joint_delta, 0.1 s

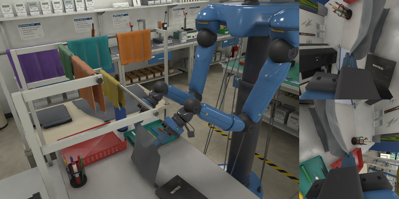R joints -7 9 117 -1 -76 -84, 618 -156 236, 76 8 -65, 65 -3 76, 2. L joints -20 14 110 -7 -74 -77, 629 41 236, 75 -16 -64, -64 4 -76, 2. Torso joints 675. Base. Camera 1057 674 834, -48 -76 -45, -83 56 -5

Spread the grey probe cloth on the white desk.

R497479503498513503501 L498482505499509504499
